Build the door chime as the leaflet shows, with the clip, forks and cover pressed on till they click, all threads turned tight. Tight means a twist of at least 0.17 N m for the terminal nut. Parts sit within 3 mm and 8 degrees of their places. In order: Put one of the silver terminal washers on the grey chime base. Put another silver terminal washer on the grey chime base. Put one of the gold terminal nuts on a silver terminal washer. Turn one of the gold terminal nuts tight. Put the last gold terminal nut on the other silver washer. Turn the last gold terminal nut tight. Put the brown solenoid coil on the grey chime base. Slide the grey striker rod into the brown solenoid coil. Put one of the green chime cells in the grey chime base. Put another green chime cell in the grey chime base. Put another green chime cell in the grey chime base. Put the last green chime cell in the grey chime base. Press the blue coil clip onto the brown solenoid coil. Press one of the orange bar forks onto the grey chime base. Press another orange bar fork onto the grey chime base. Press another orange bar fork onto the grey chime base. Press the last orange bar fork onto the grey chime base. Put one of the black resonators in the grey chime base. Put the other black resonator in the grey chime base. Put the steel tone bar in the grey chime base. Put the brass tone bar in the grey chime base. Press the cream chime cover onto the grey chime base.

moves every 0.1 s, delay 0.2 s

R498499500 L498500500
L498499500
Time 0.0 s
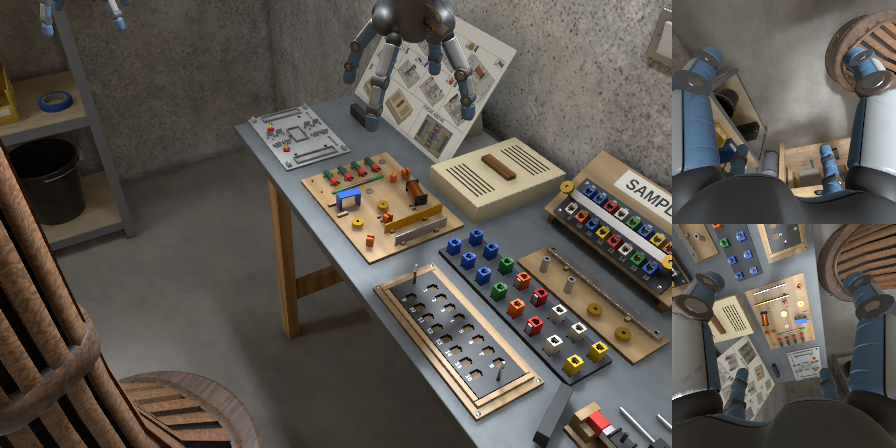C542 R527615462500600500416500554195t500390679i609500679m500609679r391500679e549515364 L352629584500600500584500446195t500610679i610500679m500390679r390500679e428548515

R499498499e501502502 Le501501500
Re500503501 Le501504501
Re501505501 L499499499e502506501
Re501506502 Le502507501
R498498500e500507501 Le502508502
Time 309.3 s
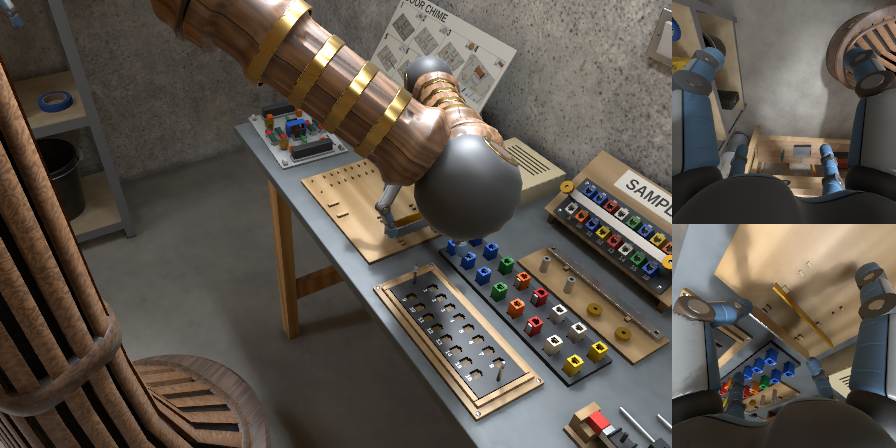C542 R540682461505599490588500548120t500430679i621500675m500570679r379500674e532590365 L290627576500600500598500479195t500610679i610500679m500390679r390500679e392565570

R471489540e508510541
R465495548e507513551
R464498550e503514554
R464499550501501500500e499514554
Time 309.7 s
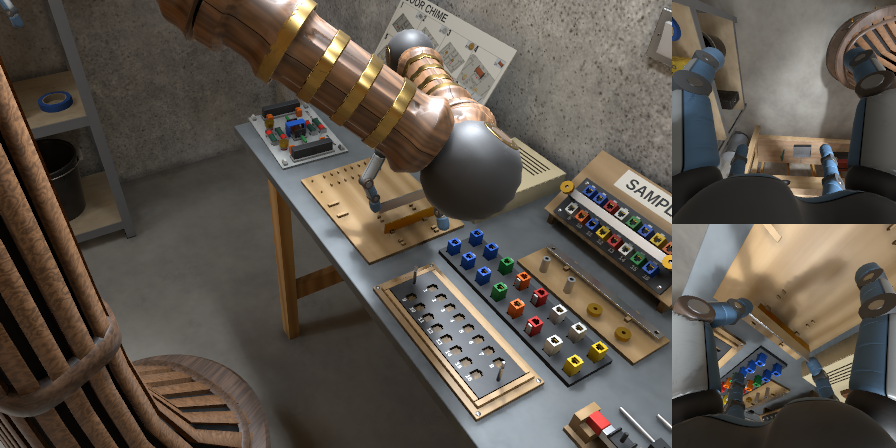C542 R531676474505599491588500547120t500430679i621500675m500570679r379500674e534592375 L290627576500600500598500479195t500610679i610500679m500390679r390500679e392565570

R464499549e496513555
R465499548e494511556
R465499548501501500500e492509556
R465499549e489508556
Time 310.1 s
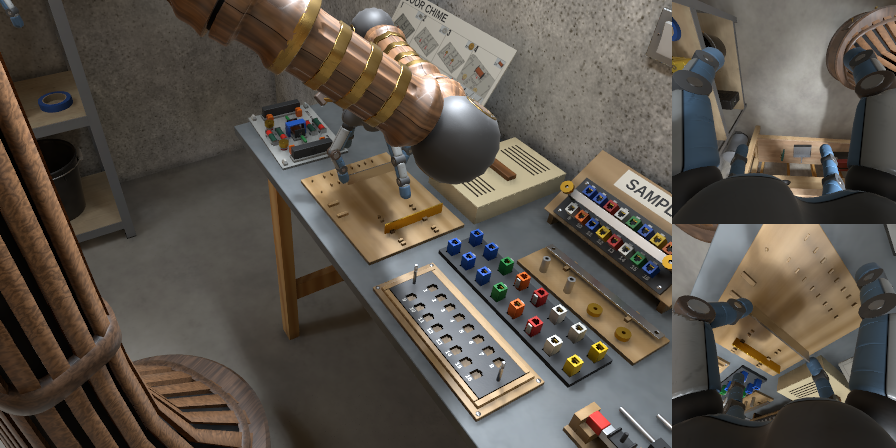C542 R515676500505599490589500546120t500430679i621500675m500570679r379500674e534599405 L290627576500600500598500479195t500610679i610500679m500390679r390500679e392565570

R465499549e486506556
R465499549e484502555
R465499548502501500500e482500555
R465499548e480498554
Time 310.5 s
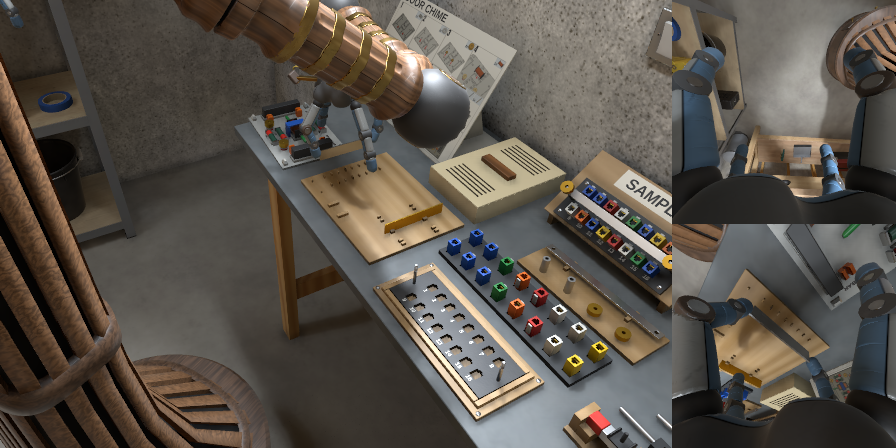C542 R501676520504599490589501545120t500430679i621500675m500569679r379500674e531601424 L290628576500600500598500479195t500610679i610500679m500390679r390500679e392565570

R465499548e477496554
R466499549e474494553
R466499549502501500500e471492552
R466499549e469489551
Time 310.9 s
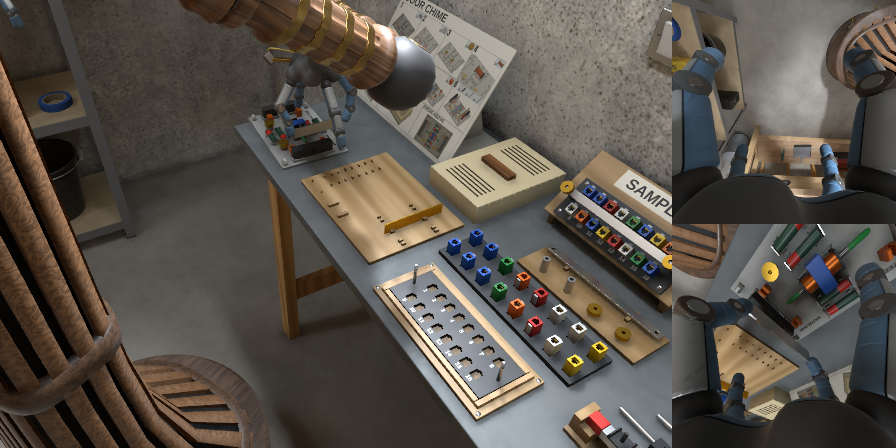C542 R486676542504599490590500544120t500430679i621500675m500569679r379500674e522600448 L289628576500600500598500479195t500610679i610500679m500390679r390500679e392565570

R467499548e466487550
R469501546e463487546
R472505541502500500500e462489540
R483511527e471494526
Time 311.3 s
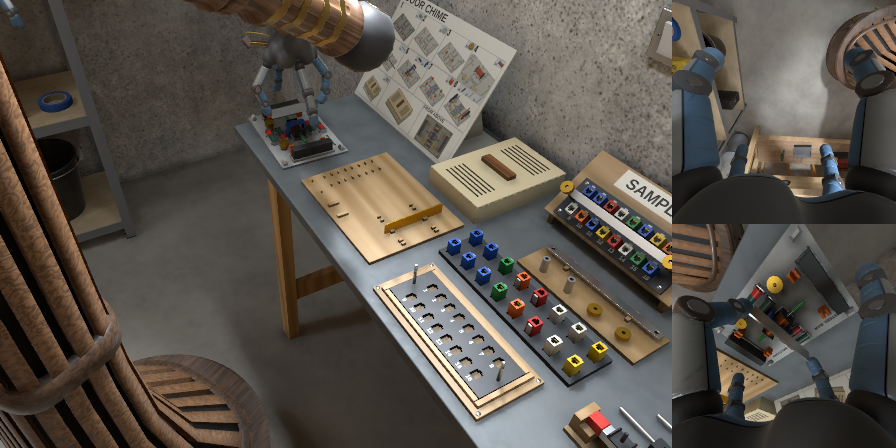C542 R471677564504599490590501543120t500430679i621500675m500569679r379500674e508596471 L289628576500600500598500479195t500610679i610500679m500390679r390500679e392565570

R493515512e483500512
R500510503
hold
hold
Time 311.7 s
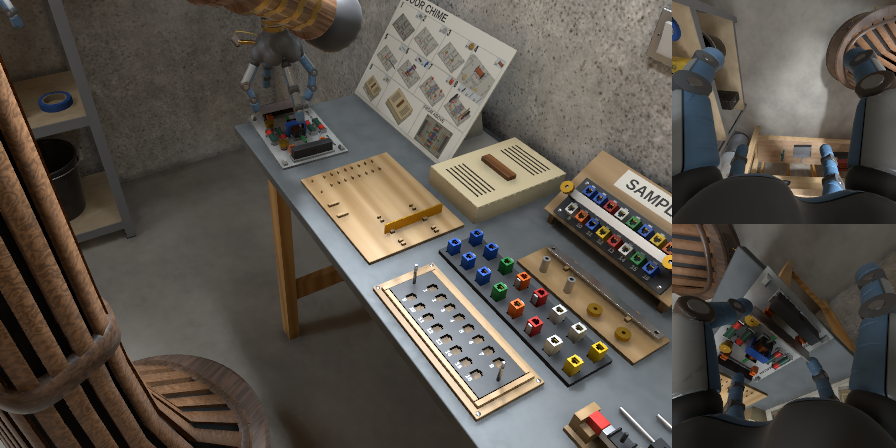C542 R464682575504599490590500543120t500430679i621500675m500569679r379500674e496593484 L289628576500600500598500479195t500610679i610500679m500390679r390500679e392565570

hold
hold
hold
hold
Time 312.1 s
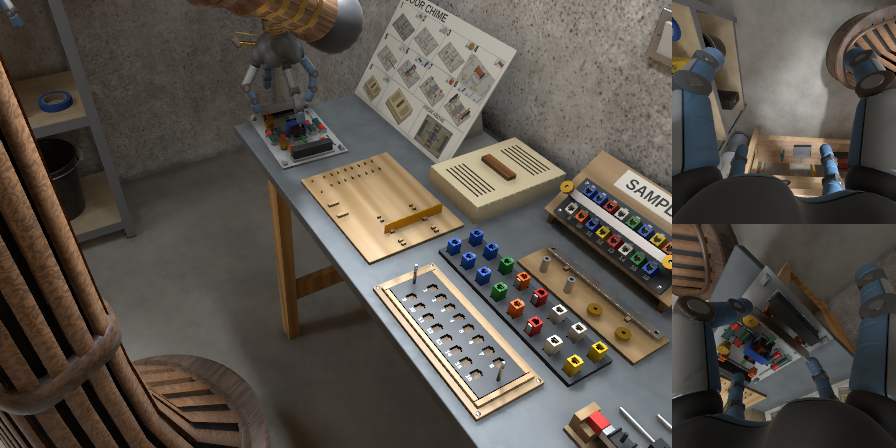C542 R464682575504600492590500543120t500430679i621500675m500569679r379500674e496594483 L289628576500600500598500479195t500610679i610500679m500390679r390500679e392565570

R502498498
hold
R501499498500501500500
hold
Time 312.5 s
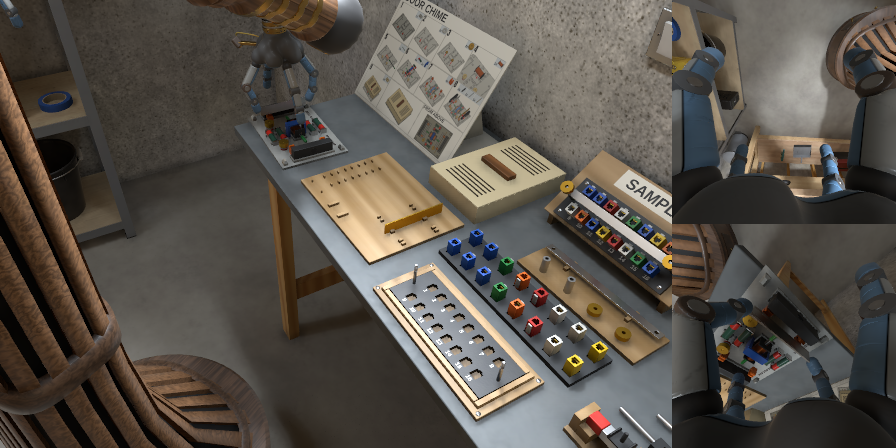C542 R465682575504600492590500543120t500430679i621500675m500569679r379500674e496594483 L289628576500600500598500479195t500610679i610500679m500390679r390500679e392565570

hold
R500500499
R500502499
R500504498
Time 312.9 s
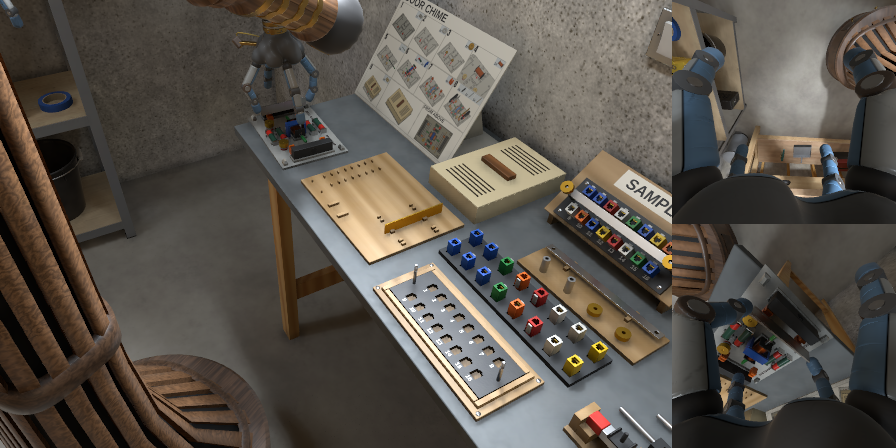C542 R465682575504600491591500542120t500430679i621500675m500569679r379500674e496594483 L289628576500600500598500479195t500610679i610500679m500390679r390500679e392565570

R500505498
R500503498
hold
hold
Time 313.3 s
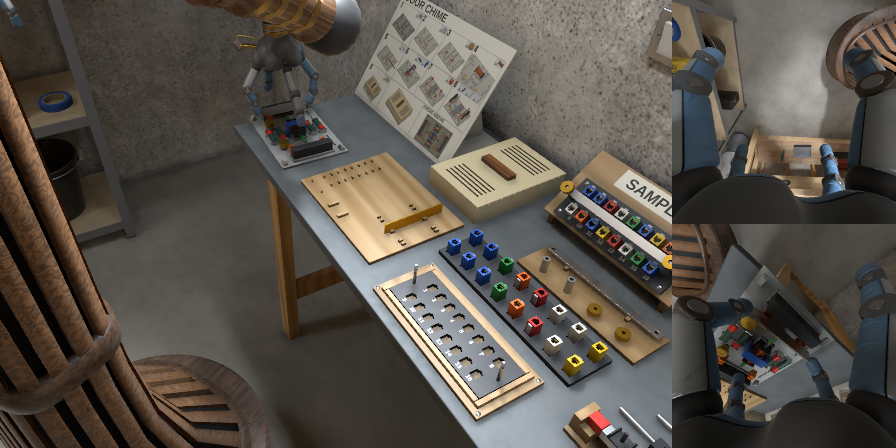C542 R465684575504600491591500542120t500430679i621500675m499570679r379500674e495594483 L289628576500600500598500479195t500610679i610500679m500390679r390500679e392565570

R500496498
R500492498
R501493499
hold
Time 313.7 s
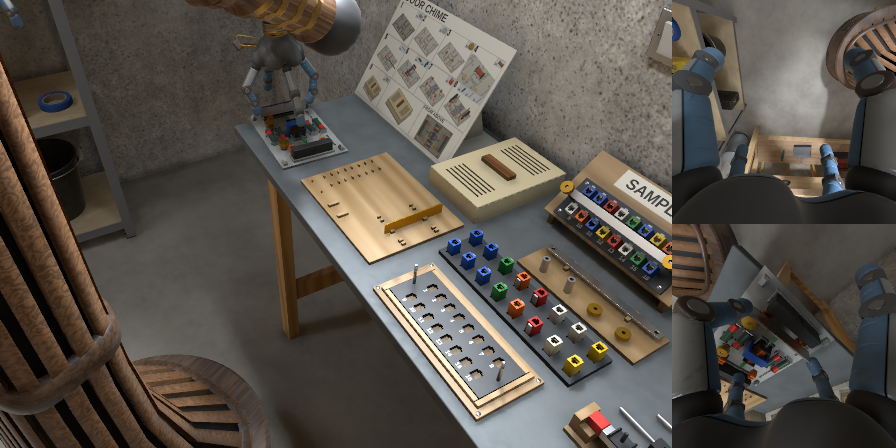C542 R465683575504600491591500542120t500430679i621500675m500570679r379500674e496594483 L289628576500600500598500479195t500610679i610500679m500390679r390500679e392565570

hold
hold
R499501498500500499500
R499503497501499498500
R500505497
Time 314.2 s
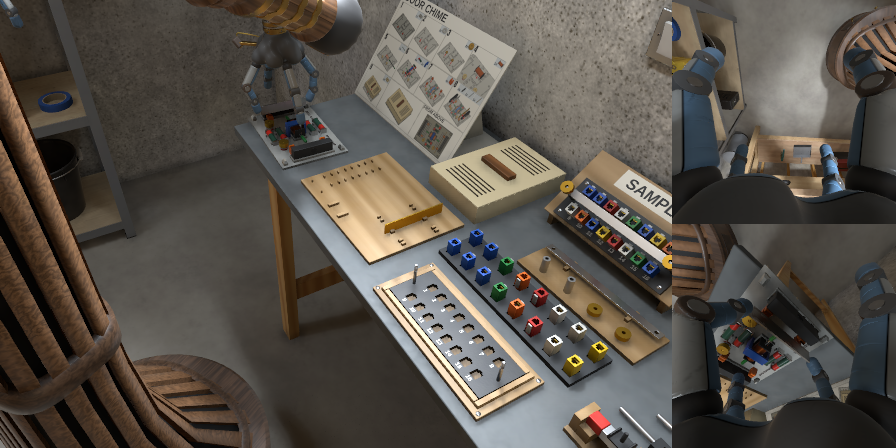C542 R465683575505600491591499542120t500430679i621500675m500570679r379500674e496594483 L289628576500600500598500479195t500610679i610500679m500390679r390500679e392565570

R501505498500500500500
R500503498
hold
hold
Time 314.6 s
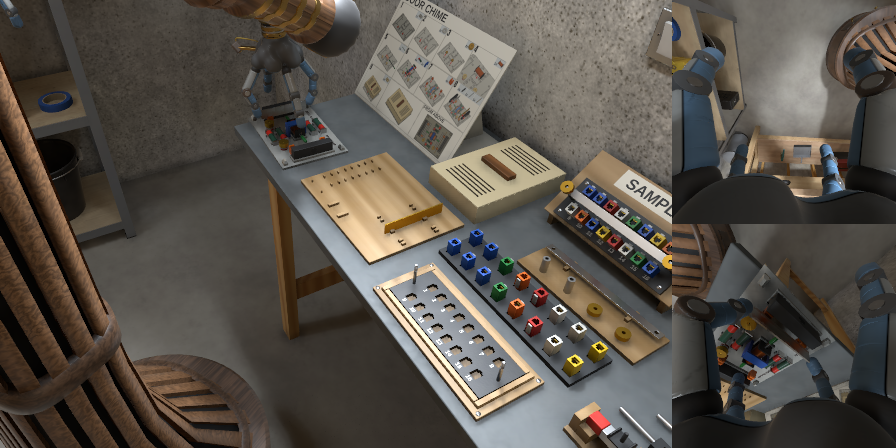C542 R465685574506599492590498543120t500430679i621500675m500570679r379500674e495595483 L289628576500600500598500479195t500610679i610500679m500390679r390500679e392565570

R501499499
hold
hold
R500500498
R500502498
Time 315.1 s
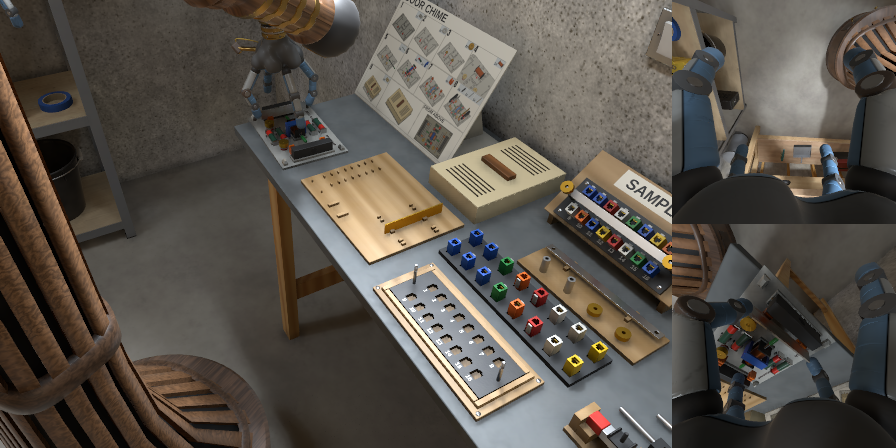C542 R465685574506599492590498543120t500430679i621500675m500570679r379500674e495595483 L289628576500600500598500479195t500610679i610500679m500390679r390500679e392565570

R500504498
R501505498
hold
R500500499
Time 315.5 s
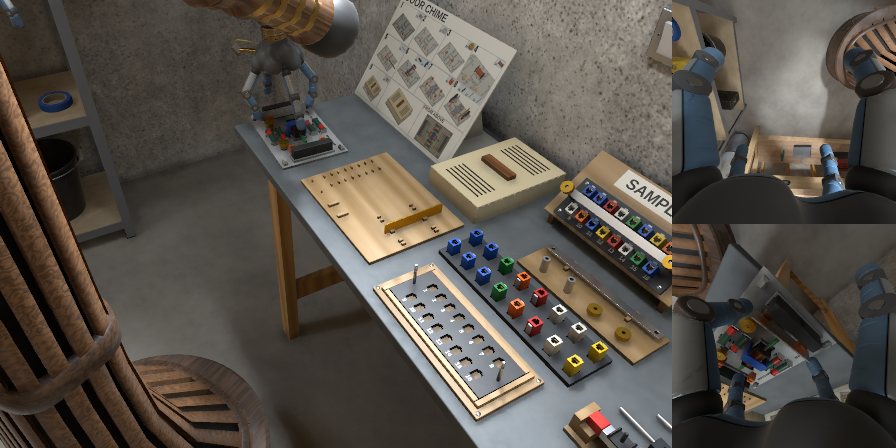C542 R464687574506599492590498543120t500430679i621500675m500570679r379500674e494595483 L289628576500600500598500479195t500610679i610500679m500390679r390500679e392565570

hold
R500499498
Rt500504500m500493500
Rt500501500m500498500
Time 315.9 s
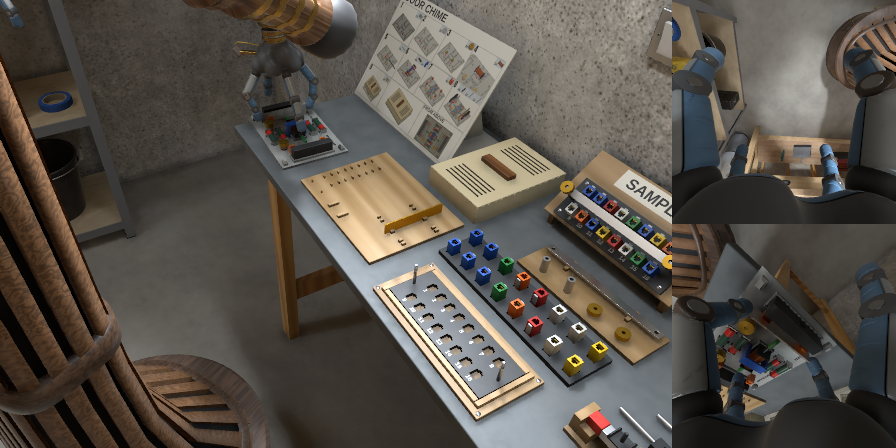C542 R465688574506599492590498543120t500430679i621500675m500570679r379500674e494596483 L289628576500600500598500479195t500610679i610500679m500390679r390500679e392565570

Rt500499500m500501500
Rt500499500m500501500
Rt500498500m500502500
Rt500498500m500502500
Rt500497500m500503500
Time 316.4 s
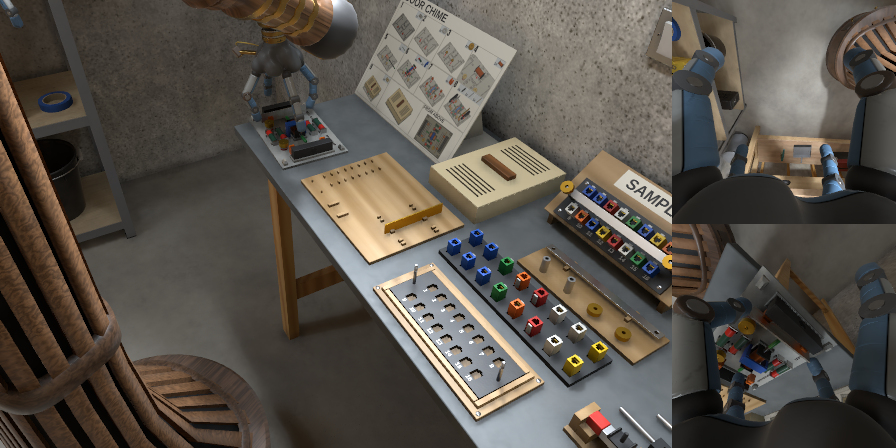C542 R465688574506599492590498543123t500429679i621500675m500571679r379500674e494596483 L289628576500600500598500479195t500610679i610500679m500390679r390500679e392565570

Ri508500495r492500495
R500498499i516500490r485500491
R500492499i516500489r484500490
R501484497i514500490r487500491e505493502
